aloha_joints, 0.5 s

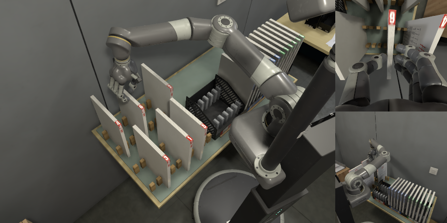R joints -4 78 92 79 -114 111 -60, 508 470 334, -2 6 -100, -30 95 6, 22, tips 0 -24 176, 30 21 178, 0 22 178, -30 21 178. Torso joints 977. Base. Camera -269 612 1261, 53 -23 -82, -42 -91 -2
[-0.077, 1.370, 1.614, 1.378, -1.987, 1.944, -1.044, 0.14, 0.000, -0.024, 0.176, 0.030, 0.021, 0.178, 0.000, 0.022, 0.178, -0.030, 0.021, 0.178, 0.977, 0.000, 0.000, 0.000]

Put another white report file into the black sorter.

[-0.072, 1.410, 1.614, 1.393, -2.020, 1.929, -1.021, 0.14, 0.000, -0.023, 0.176, 0.030, 0.022, 0.179, 0.000, 0.021, 0.178, -0.030, 0.022, 0.178, 0.977, 0.000, 0.000, 0.000]
